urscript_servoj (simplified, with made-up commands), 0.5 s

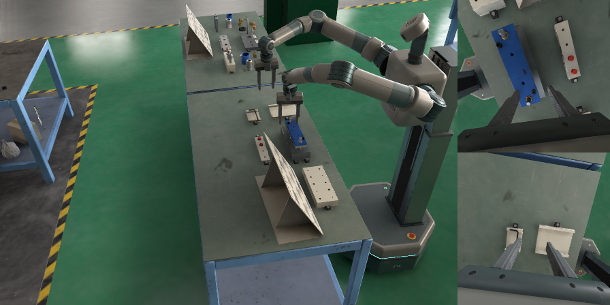R joints 113 43 -118 80 -72 82 -61, 690 -359 163, 0 0 -100, -100 -5 0, 67. L joints 117 -2 -127 82 -53 62 148, 617 -71 116, 0 0 -100, 99 -13 0, 74. Torso joints 680. Base. Camera 1010 1671 1360, -3 -78 -63, -100 8 -5
right: servoj([1.9727, 0.7418, -2.0526, 1.3946, -1.2487, 1.4312, -1.0620])
right: rq_move(122)
left: servoj([2.0376, -0.0386, -2.2095, 1.4228, -0.9329, 1.0777, 2.5748])
left: rq_move(108)
set_torso([0.680])
set_base([0.000, 0.000, 0.0000])

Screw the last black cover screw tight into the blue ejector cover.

left: servoj([2.0398, -0.0363, -2.2099, 1.4304, -0.9355, 1.0709, 2.5800])
left: rq_move(255)
set_base([0.000, 0.000, -0.0001])
